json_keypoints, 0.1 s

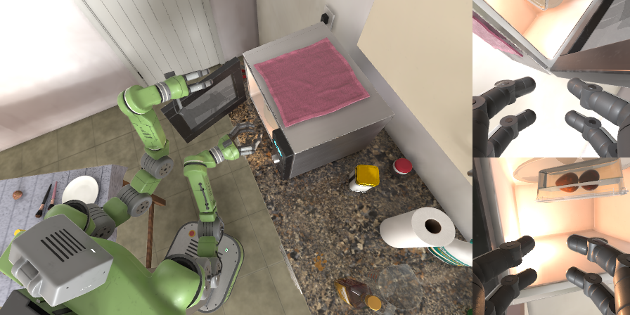R 607 -197 179, 82 -56 -12, 57 82 6, 30, tips 18 -23 147, 18 23 147, -18 23 147, -18 -23 146. L 683 12 326, 83 -38 -41, 11 83 -54, 30, tips 18 23 147, 18 -23 147, -18 -23 147, -18 23 147. Camera 249 -403 956, 29 28 -92, 39 -91 -15
{"right": {"points": [508.5, -130.3, 193.6, 593.1, -217.4, 177.2, 621.2, -176.6, 180.3], "thumb": [18.2, -22.8, 146.8], "index": [18.4, 22.8, 146.5], "middle": [-18.4, 22.5, 146.8], "ring": [-18.4, -23.0, 146.4]}, "left": {"points": [583.1, 57.2, 374.8, 685.6, 32.5, 312.4, 680.0, -8.8, 339.1], "thumb": [18.5, 22.6, 147.0], "index": [18.4, -23.0, 146.7], "middle": [-18.4, -23.2, 146.9], "ring": [-18.4, 22.6, 146.6]}}

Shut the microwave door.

{"right": {"points": [454.2, -123.6, 193.4, 539.7, -210.0, 177.6, 567.5, -168.8, 180.9], "thumb": [18.2, -22.8, 147.1], "index": [18.4, 22.7, 146.5], "middle": [-18.4, 23.0, 146.5], "ring": [-18.4, -23.1, 146.8]}, "left": {"points": [574.4, 109.9, 380.3, 672.9, 82.2, 312.8, 669.9, 43.0, 342.6], "thumb": [18.5, 22.9, 147.2], "index": [18.4, -22.6, 146.6], "middle": [-18.4, -22.9, 146.9], "ring": [-18.4, 22.3, 146.5]}}
